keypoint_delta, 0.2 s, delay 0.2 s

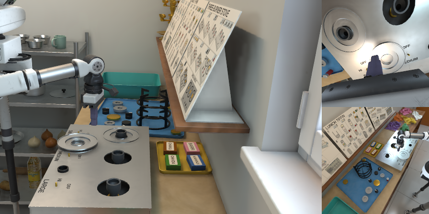R -229 514 1257, 0 100 0, -13 0 -99, 0. Base. Camera 667, 2 33 94, 100 -5 0

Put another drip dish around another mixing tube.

R428490524501500543499500458
